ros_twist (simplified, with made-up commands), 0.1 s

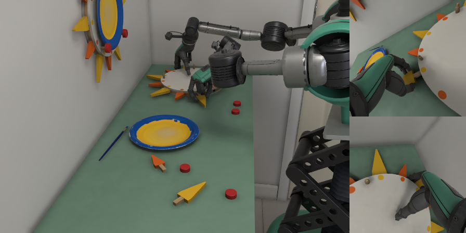R 714 -246 33, -15 12 -98, 77 -61 -19, 96, tips 15 -12 123, 24 106 124, 6 106 125, -10 40 66, -22 39 60. L 541 -52 22, 1 0 -100, -72 -69 0, 32, tips 14 -23 124, 24 -70 125, 6 -69 125, -11 -43 56, -22 -42 51. Base. Camera 18 1131 603, 42 -78 -46, -89 -46 -3

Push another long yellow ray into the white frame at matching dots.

right_twist: {linear: {x: 0.000, y: 0.000, z: 0.000}, angular: {x: 0.00, y: 0.00, z: 0.00}}
right_gripper: {position: 0.096}
right_thumb: {thumb_x: 0.000, thumb_y: 0.000, thumb_z: 0.000}
right_index: {index_x: 0.000, index_y: 0.000, index_z: 0.000}
right_middle: {middle_x: 0.000, middle_y: 0.000, middle_z: 0.000}
right_ring: {ring_x: 0.000, ring_y: 0.000, ring_z: 0.000}
right_little: {little_x: 0.000, little_y: 0.000, little_z: 0.000}
left_twist: {linear: {x: 0.005, y: -0.011, z: 0.001}, angular: {x: 0.00, y: 0.00, z: 0.00}}
left_gripper: {position: 0.017}
left_thumb: {thumb_x: 0.000, thumb_y: 0.000, thumb_z: 0.000}
left_index: {index_x: 0.000, index_y: 0.000, index_z: 0.000}
left_middle: {middle_x: 0.000, middle_y: 0.000, middle_z: 0.000}
left_ring: {ring_x: 0.000, ring_y: 0.000, ring_z: 0.000}
left_little: {little_x: 0.000, little_y: 0.000, little_z: 0.000}
cmd_vel: {linear: {x: 0.000, y: 0.000}, angular: {z: 0.00}}
